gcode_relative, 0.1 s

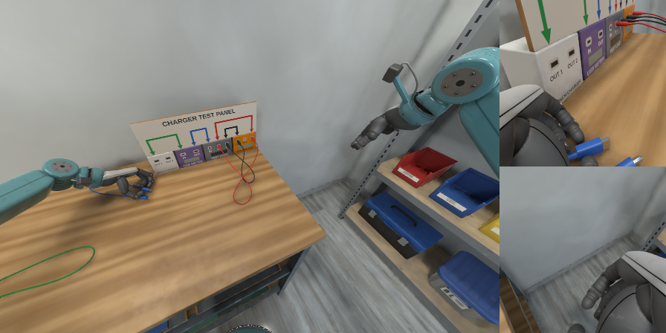R 532 -274 202, -7 57 -82, 76 -51 -42, 11, tips 17 28 106, 17 65 108, 7 43 74. L 547 367 -2, -17 -55 -82, -95 30 0, 10, tips 18 -29 106, 18 -65 108, 6 -44 74. Base. Head 0 43. Camera 169 0 473, 73 0 -68, 0 -100 0

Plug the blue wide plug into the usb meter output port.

T2 G91 G1 X0.0 Y0.0 Z0.0 A0.0 B0.0 C0.0 S11.2
